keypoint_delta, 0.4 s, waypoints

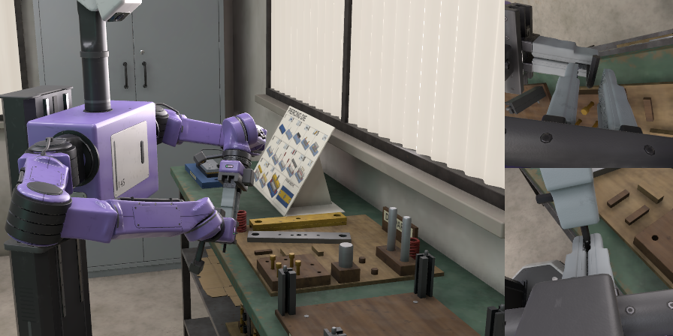R -63 525 1406, 22 50 84, 97 0 -25, 6. L -57 484 1432, -12 86 -49, 22 50 84, 24. Base. Camera 1404, 0 25 97, 100 0 0

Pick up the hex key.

R500500500505500499495500501 L499499499497489482507513522 B500500500
